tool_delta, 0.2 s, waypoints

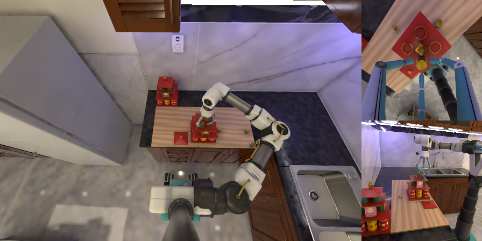R 156 873 435, 0 100 1, 21 1 -98, 51, tips 0 -32 199, 27 16 199, -28 16 199. Base. Camera 1134, 0 89 46, 100 0 0

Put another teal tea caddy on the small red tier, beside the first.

R523500472500501495502t500499500i501501500m499501500 B500500500
